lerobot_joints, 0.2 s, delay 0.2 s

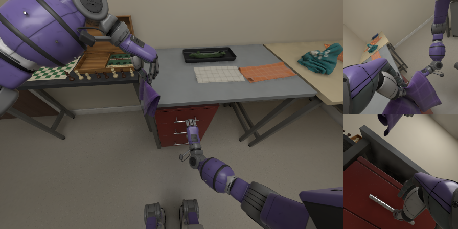R joints 35 17 -48 58 -115 -55 147, 518 -135 636, 85 0 -53, 53 0 85, 33, tips 15 23 124, 21 71 125, 4 71 125, -12 72 122. L joints 109 34 -68 87 106 -78 -43, 523 48 993, 0 0 -100, 7 100 0, 0, tips 15 -38 125, 23 -51 126, 5 -51 126, -13 -47 122. Torso joints 392. Base. Head -5 55. Camera 171 -6 1261, 57 -5 -82, -9 -100 0
{"right_j1.pos": 34.9, "right_j2.pos": 16.7, "right_j3.pos": -47.8, "right_j4.pos": 58.0, "right_j5.pos": -115.4, "right_j6.pos": -54.7, "right_j7.pos": 146.7, "right_grip.pos": 35, "right_thumb_x.pos": 14.9, "right_thumb_y.pos": 22.8, "right_thumb_z.pos": 124.2, "right_index_x.pos": 20.9, "right_index_y.pos": 71.0, "right_index_z.pos": 125.0, "right_middle_x.pos": 4.0, "right_middle_y.pos": 71.3, "right_middle_z.pos": 125.4, "right_ring_x.pos": -12.3, "right_ring_y.pos": 72.2, "right_ring_z.pos": 121.9, "left_j1.pos": 108.9, "left_j2.pos": 34.2, "left_j3.pos": -68.1, "left_j4.pos": 87.0, "left_j5.pos": 105.6, "left_j6.pos": -78.4, "left_j7.pos": -43.2, "left_grip.pos": 0, "left_thumb_x.pos": 14.7, "left_thumb_y.pos": -37.8, "left_thumb_z.pos": 124.9, "left_index_x.pos": 22.9, "left_index_y.pos": -50.6, "left_index_z.pos": 125.8, "left_middle_x.pos": 4.9, "left_middle_y.pos": -51.1, "left_middle_z.pos": 125.9, "left_ring_x.pos": -12.7, "left_ring_y.pos": -47.2, "left_ring_z.pos": 122.2, "t1.pos": 392.2, "forward.pos": 0.0, "left.pos": 0.0, "turn_left.pos": 0.0, "pan.pos": -4.9, "tilt.pos": 54.9}

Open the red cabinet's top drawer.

{"right_j1.pos": 42.5, "right_j2.pos": 11.2, "right_j3.pos": -50.8, "right_j4.pos": 41.4, "right_j5.pos": -117.7, "right_j6.pos": -57.6, "right_j7.pos": 154.9, "right_grip.pos": 35, "right_thumb_x.pos": 15.0, "right_thumb_y.pos": 22.2, "right_thumb_z.pos": 124.0, "right_index_x.pos": 20.8, "right_index_y.pos": 71.0, "right_index_z.pos": 124.8, "right_middle_x.pos": 4.0, "right_middle_y.pos": 71.1, "right_middle_z.pos": 125.9, "right_ring_x.pos": -12.3, "right_ring_y.pos": 72.1, "right_ring_z.pos": 121.9, "left_j1.pos": 108.9, "left_j2.pos": 34.2, "left_j3.pos": -68.1, "left_j4.pos": 87.0, "left_j5.pos": 105.6, "left_j6.pos": -78.4, "left_j7.pos": -43.2, "left_grip.pos": 0, "left_thumb_x.pos": 18.8, "left_thumb_y.pos": -70.8, "left_thumb_z.pos": 109.3, "left_index_x.pos": 18.3, "left_index_y.pos": -30.1, "left_index_z.pos": 115.2, "left_middle_x.pos": 5.0, "left_middle_y.pos": -40.2, "left_middle_z.pos": 120.0, "left_ring_x.pos": -12.6, "left_ring_y.pos": -46.8, "left_ring_z.pos": 122.1, "t1.pos": 392.2, "forward.pos": 0.1, "left.pos": 0.0, "turn_left.pos": 0.0, "pan.pos": -4.9, "tilt.pos": 54.9}
